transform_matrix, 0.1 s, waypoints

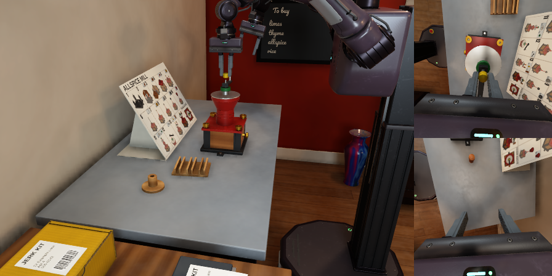R 478 -297 302, 24 20 -95, 97 -5 24, 64. L 511 90 284, 0 1 -100, 100 -1 0, 19. Base. Camera 319 1282 553, 20 -90 -40, -98 -21 -1
right matrix: 0.002 0.970 0.242 0.478 0.979 -0.051 0.198 -0.297 0.204 0.236 -0.950 0.302; gripper: 0.064
left matrix: 0.015 1.000 -0.003 0.511 1.000 -0.015 0.008 0.090 0.008 -0.003 -1.000 0.284; gripper: 0.019
base: 0.000 0.000 0.000

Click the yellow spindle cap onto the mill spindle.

right matrix: -0.006 0.971 0.238 0.478 0.979 -0.043 0.198 -0.296 0.202 0.234 -0.951 0.302
left matrix: 0.024 1.000 0.000 0.512 1.000 -0.024 0.000 0.092 0.000 0.000 -1.000 0.282; gripper: 0.000
